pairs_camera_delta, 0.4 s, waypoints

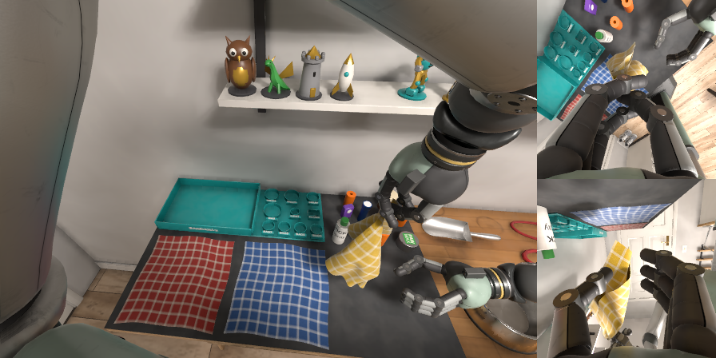R 309 235 518, -96 13 25, -10 68 -72, 36, tips 0 -28 145, 23 26 147, 0 26 146, -23 26 146. L 223 55 407, 2 59 81, 52 68 -51, 0, tips 0 -5 140, 23 15 138, 0 -16 152, -23 15 139. Base. Camera 651, 0 -72 -69

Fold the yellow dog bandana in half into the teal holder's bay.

R: position x=-4 y=-1 z=+6 rotation rx=+0.0 ry=+0.0 rz=+0.0 thumb thumb_x=+0 thumb_y=+0 thumb_z=+0 index index_x=+0 index_y=-1 index_z=+0 middle middle_x=+0 middle_y=-1 middle_z=+0 ring ring_x=+0 ring_y=-1 ring_z=+0 | L: position x=+0 y=-1 z=+1 rotation rx=+0.5 ry=+8.1 rz=+11.2 thumb thumb_x=+0 thumb_y=-16 thumb_z=-13 index index_x=+0 index_y=+0 index_z=+0 middle middle_x=+0 middle_y=+34 middle_z=-16 ring ring_x=+0 ring_y=+0 ring_z=+0 | base forward=+0 left=+0 turn_left=+0.0
